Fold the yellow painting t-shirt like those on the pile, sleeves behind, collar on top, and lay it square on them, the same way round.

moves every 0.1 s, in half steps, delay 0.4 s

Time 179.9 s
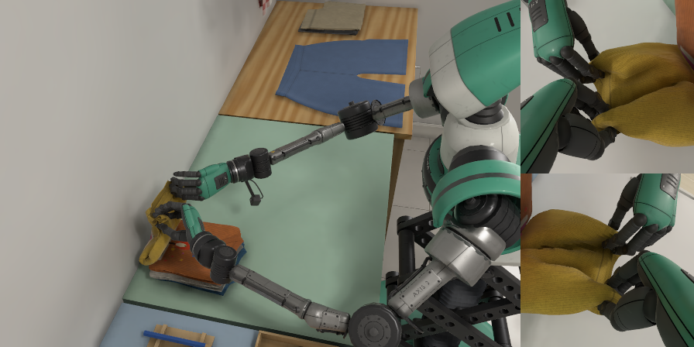C542 R435711474405520523473475407000t515544622i518560626m503557626r488551622l472552609e554707536 L428712444405520522482519404003t515457621i521439626m503439626r488447622l472444609e541706370

R533532492498500488500 L533532490498502488500
R531534492498500488500 L531534492498500488500
R527534493498500488500 L527534493497500486500e508478476
R525530493498500488500 L523530494496500489500
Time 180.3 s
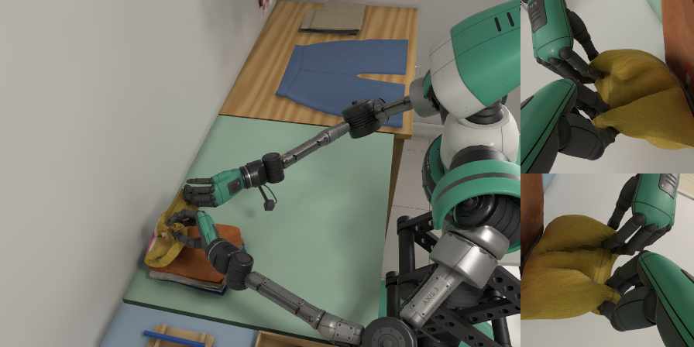C542 R442716472406525522472475408000t515544622i518560626m503557626r488551622l472552609e558710540 L435716442405524522483519403003t515457621i521439626m503439626r488447622l472444609e546705363

R521528494498500488500 L521528494498500488500
R519528494498500488500 L520528496498500488500
R514524497496500491500 L515524495498500488500
R512522498496500491500 L513522495496500491500
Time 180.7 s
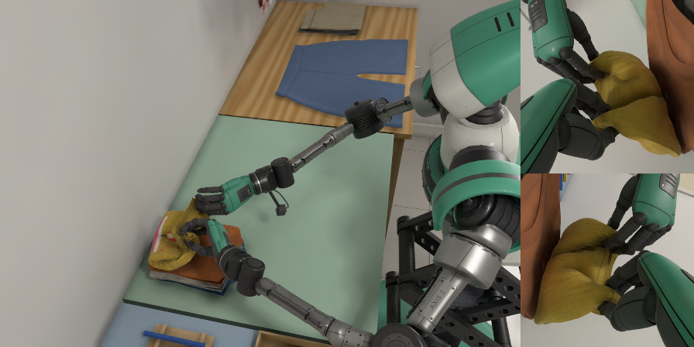C542 R448723471408533522469476408000t515543622i518560626m503557626r488551622l472552609e560711541 L441724440408533522484518403003t515457621i521439626m503439626r488447622l472444609e548702358

R510520498499500492500 L511520496497500493500
R509514496499500492500 L508514499499500494500
R506508497 L504506499
L502502500500500498500
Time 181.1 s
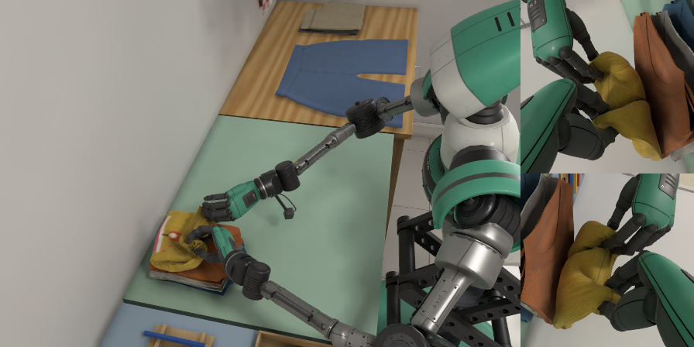C542 R451729469411540521468476408000t515543622i518560626m503557626r488551622l472552609e561712542 L444729440411540521485518403003t515457621i521439626m503439626r488447622l472444609e549699356

hold
hold
hold
R504502501 L503502495
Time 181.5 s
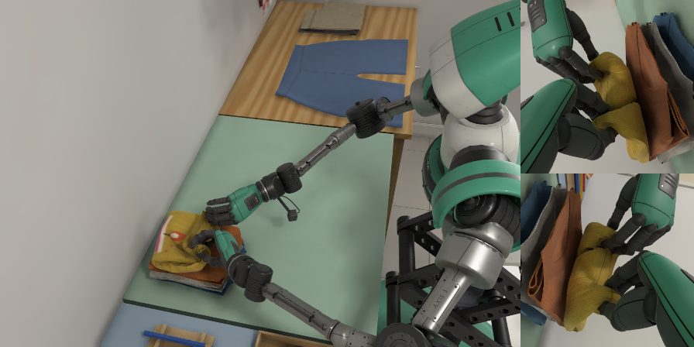C542 R453732469413544521467477409000t515543622i518560626m503557626r488551622l472552609e561712542 L446732439412543520486518403003t515457621i521439626m503440626r488447622l472444609e549699356

R509506502t503517492i502485495m501494496r499503501l500504500 L507504493500502498500t503485494i499514495m501507497r500497500l500498500
R513506502t501499499i502499498m501505498r500508500l499513501 L510506490499502496500t501503500i500502498m501497498r500488501l499489501
R513504502500500498500t500480502i502511499m501510499r500518500l499520500 L510504490t500520503i500490500m501489499r500485500l500485501
R513504502t499476502i500514499m501515499r500520500l501519499 L510504490500500498500t500524503i501487500m500488500r500483500l500484500
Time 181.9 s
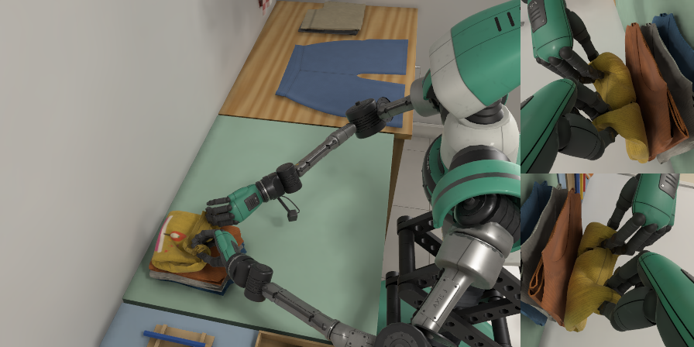C542 R453732469413544521467477409000t515543622i519560626m503557626r488551622l472552609e561712542 L446733439412544520486517403003t515457621i521439626m503439626r488447622l472444609e549699356

R515506503499500496500t499478501i500514500m500513500 L510504490500500498500t499521502i500487500m500489500l501492499
R515504503t500490500i500506500r500507500 L510504490499500496500t500509500i500495500m500495500l501494499
R513504506499500496500t500498500i500501500l500502500 L510504488t500502500
R513502506 L510502486499500496500
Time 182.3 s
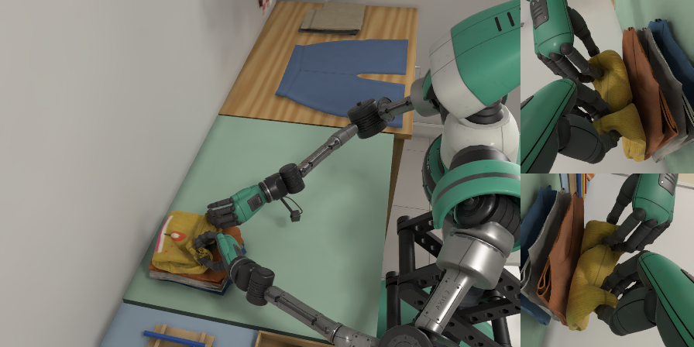C542 R455733469413545520467477409025t515528624i521569625m504567625r487568622l471571610e562713544 L448734437413545521486517403028t515473624i521431626m504430625r488431622l472430610e550699354

R516502507499500496500 L512502486t500499500l500499500
R518502507 L512500488499500496500
R518500507499500496500 L514502487499500496500
R519498505499500496500 L514498487499500496500
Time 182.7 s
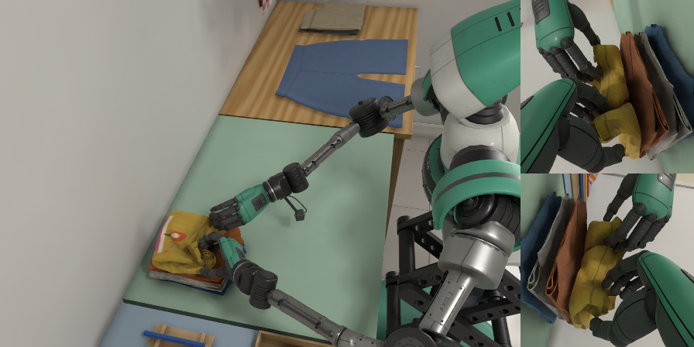C542 R458734470414547520466477409041t515519624i521575625m504575625r487575622l472577609e563713546 L450735435414547521486517402041t515481624i521425626m504425625r487426622l473424609e552698352

R521498504499500494500 L518500486497500494500
R525500501499500492500 L520498486497500493500
R527498501499500492500 L524498485499500492500
R529498501499500492500e503490516 L526498487499500492500
